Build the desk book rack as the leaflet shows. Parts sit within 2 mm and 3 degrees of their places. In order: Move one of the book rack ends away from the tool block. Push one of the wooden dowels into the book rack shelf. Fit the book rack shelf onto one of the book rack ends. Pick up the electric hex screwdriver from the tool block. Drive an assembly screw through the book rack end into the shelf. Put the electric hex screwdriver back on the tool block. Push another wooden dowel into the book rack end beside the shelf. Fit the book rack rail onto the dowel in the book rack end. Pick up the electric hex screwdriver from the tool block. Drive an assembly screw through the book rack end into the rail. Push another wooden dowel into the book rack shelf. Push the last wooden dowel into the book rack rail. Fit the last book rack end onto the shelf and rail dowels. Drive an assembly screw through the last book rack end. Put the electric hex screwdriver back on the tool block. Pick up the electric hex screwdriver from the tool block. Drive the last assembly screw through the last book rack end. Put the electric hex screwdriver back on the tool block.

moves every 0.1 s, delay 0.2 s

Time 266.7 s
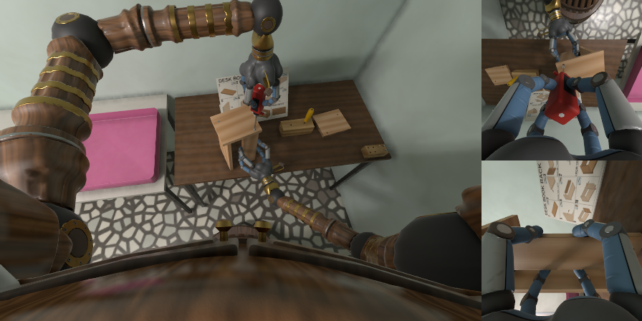C565 R508733374458500591435570470101t500438677i552488676m492559677r441509677e594668252 L512644378502600499440500420034t500527676i525497676m496473677r471503678e410575355

Rt498532490 L500508498i458504468m506545466r548496465
Rt498532490
Rt498532490 L500507498i459505470
Rt498532490 L500508498
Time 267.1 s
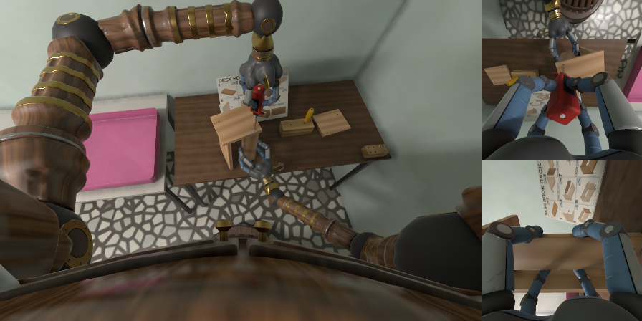C565 R508733374458500591435570470101t500438677i552488676m492559677r441509677e594668251 L512644378502600499440500420034t500527676i523496676m494473677r470504678e410575355

Rt498532490
Rt498532490 L500508498
Rt498532490 L500508498i460506470m509546467r549494465
Rt498532490 L500508498
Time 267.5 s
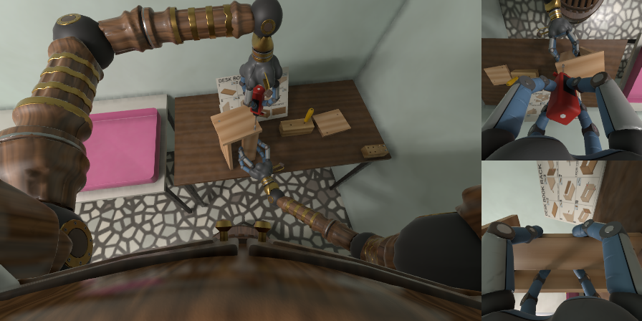C565 R508733374458500591435570470101t500438677i552488676m492559677r441509677e594668251 L512645378502600499440500420034t500527676i523495676m493473677r469505678e410575355

Rt498532490 L500508498i461508470m511545466r549493464
Rt498532490 L500509498
Rt498532490
Rt498532490 Lt500470481i460505469m508545467r549495465
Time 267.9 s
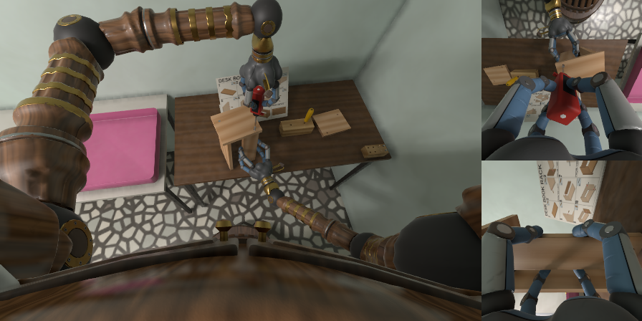C565 R508733374458500591435570470101t500438677i552488676m492559677r441509677e594668251 L512646378502600499440500420034t500527676i523495676m492473677r469505678e410576355

Rt498532490 L500508498
Rt498532490
Rt498532490
Rt498532490
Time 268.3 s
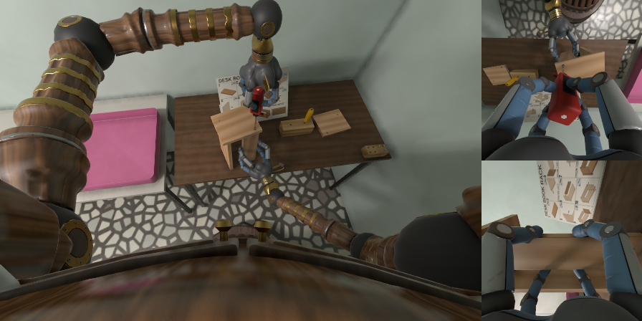C565 R508733374458500591435570470101t500438677i552488676m492559677r441509677e594668251 L512646378502600499440500420034t500527676i521494675m490473677r468506678e410576355

Rt498532490 Li462507471m512545467
Rt498532490
Rt498532490 Li462508471r550492465
Rt498532490
